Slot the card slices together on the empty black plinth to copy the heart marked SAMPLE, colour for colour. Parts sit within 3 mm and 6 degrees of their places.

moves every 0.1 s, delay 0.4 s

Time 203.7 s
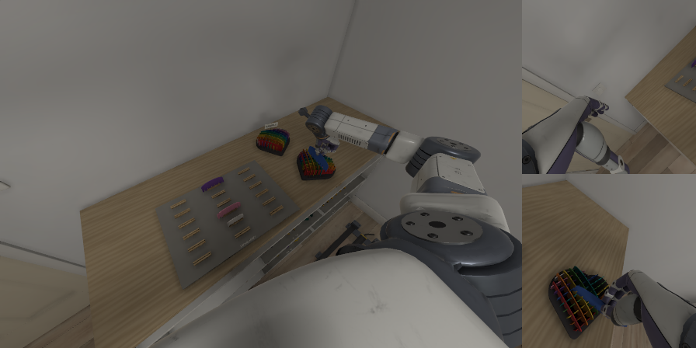C551 R568633394491600498591509540000t516541624i522553622m504552624r490541567l479538563e602574321 L351549241500600500545500411096t515512623i521394624m504394625r487393622l472396602e376558163 E474550

R507508507500507500500
hold
hold
hold
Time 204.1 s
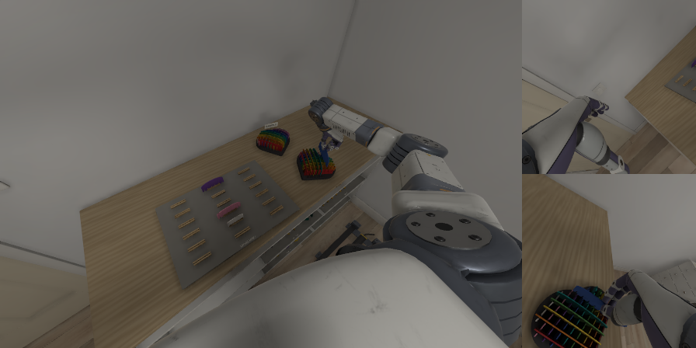C551 R576638403490599498599510510000t516541624i522553622m504552624r490541567l479538563e592577327 L351549241500600500545500411096t515512623i521394624m504394625r487393622l472396602e376558163 E474550

R499501500500499499500
R498502500501495499500
R497504500501492500500
R499505500501494500500
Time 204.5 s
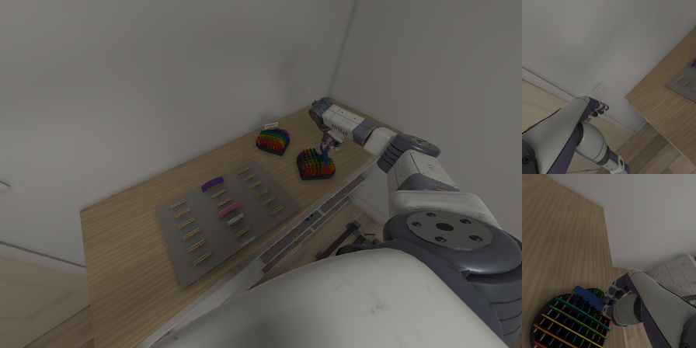C550 R577638404490599499599510508000t516541624i522553622m504552624r490541567l479538563e591578327 L351549241500600500545500411096t515512623i521394624m504394625r487393622l472396602e376558163 E474550

R500505500
R501505500
R500506500
R500506500
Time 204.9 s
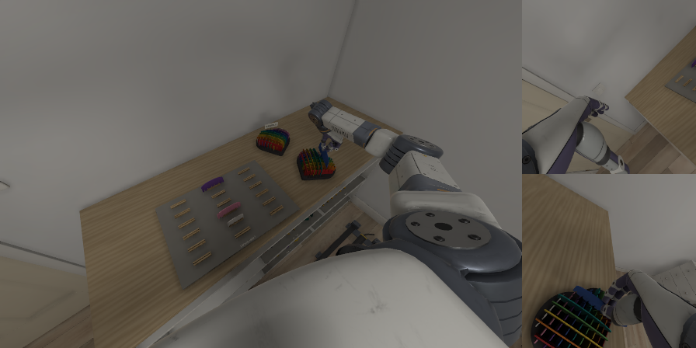C550 R576640404491600499598509516000t516541624i522553622m504552624r490541567l479538563e593578326 L351549241500600500545500411096t515512623i521394624m504394625r487393622l472396602e376558163 E474550

R500506500
R500506500
R500506500
R500506500
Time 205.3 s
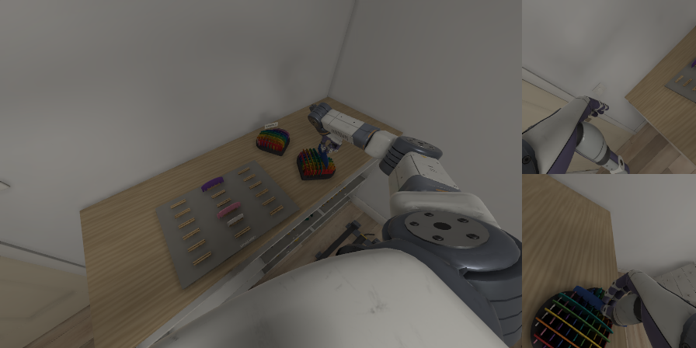C551 R576642404491600499598509516000t516541624i522553622m504552624r490541567l479538563e592579326 L351549241500600500545500411096t515512623i521394624m504394625r487393622l472396602e376558163 E474550

R500505500
R500505500
R500506500
R500506500
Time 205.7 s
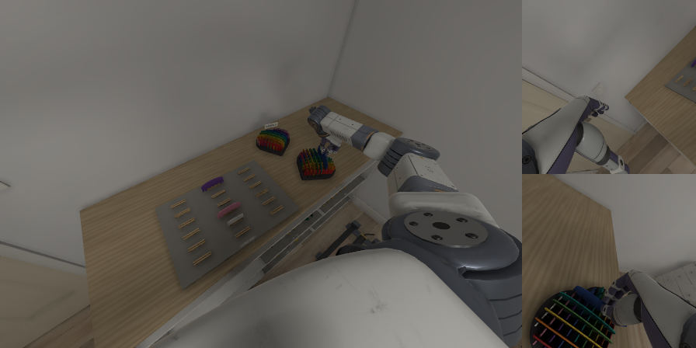C550 R576645404491600499598509516000t516541624i522553622m504552624r490541567l479538563e592580326 L351549241500600500545500411096t515512623i521394624m504394625r487393622l472396602e376558163 E474550

R500505500
R500505500
R500506500
R500506500
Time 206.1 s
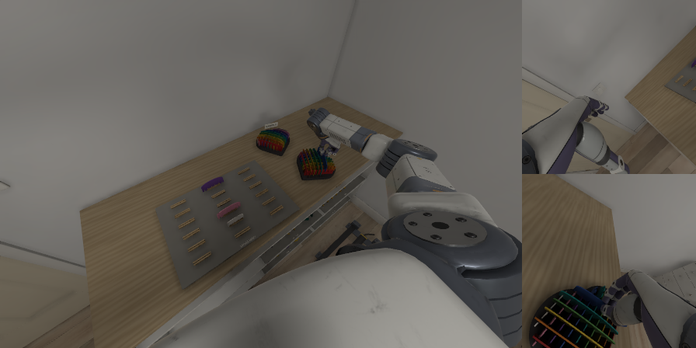C550 R576647404491600499598509516000t516541624i522553622m504552624r490541567l479538563e591581326 L351549241500600500545500411096t515512623i521394624m504394625r487393622l472396602e376558163 E474550

R500506500
R500504500
hold
hold
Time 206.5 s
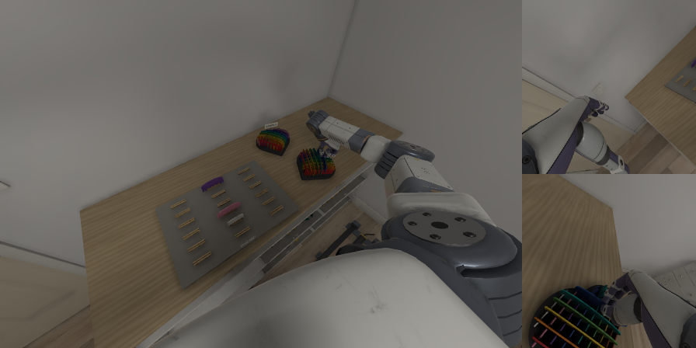C550 R576650404491600499598509516000t516541624i522553622m504552624r490541567l479538563e590582326 L351549241500600500545500411096t515512623i521394624m504394625r487393622l472396602e376558163 E474550

Rt500496500i500504501m500504500
Rt500494500i499504500
Rt500495499i499504500m501504500
Rt500494500i499504500m501504500
Ri500504500m500504500
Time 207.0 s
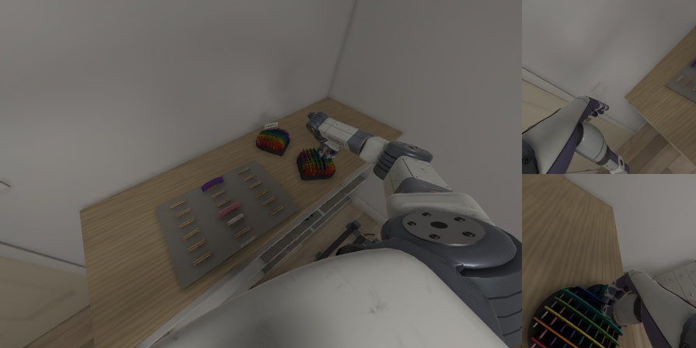C550 R576651404491600499598509516000t516541624i522553622m504552624r490541567l479538563e590582326 L351549241500600500545500411096t515512623i521394624m504394625r487393622l472396602e376558163 E474550

Rt499496502i501504500m500504500
Rt500500501i501504499m499505500
Rt500504501i501504500m500504500
Ri501505500
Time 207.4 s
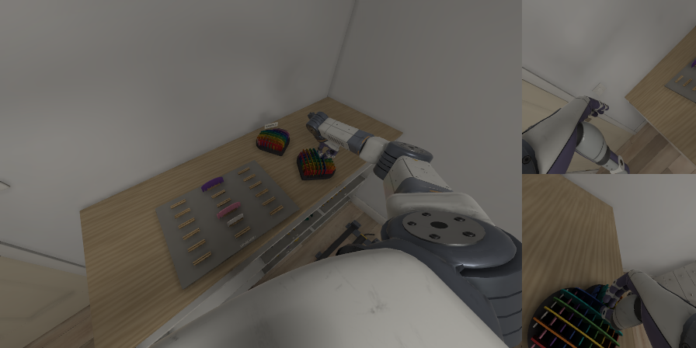C550 R576651404491600499598509516007t516536623i521559623m505558624r490541567l479538563e590582326 L351549241500600500545500411096t515512623i521394624m504394625r487393622l472396602e376558163 E474550

Rt500503501i501504501
Rt500499500i500503501m500501500
Rt499497500i499499501m499502501
R500499500i499497500
